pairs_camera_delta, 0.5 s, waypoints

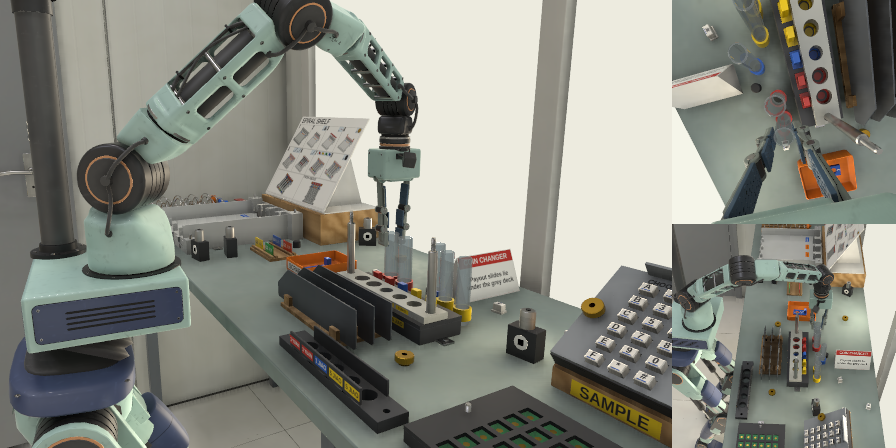R 120 23 1133, -1 98 21, -87 10 -49, 30. Base. Camera 383, 0 -98 -21

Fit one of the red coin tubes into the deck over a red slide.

position x=-12 y=-111 z=-51 rotation rx=+0.2 ry=+0.0 rz=-0.2 grip=-5 | base forward=+0 left=+0 turn_left=+0.0
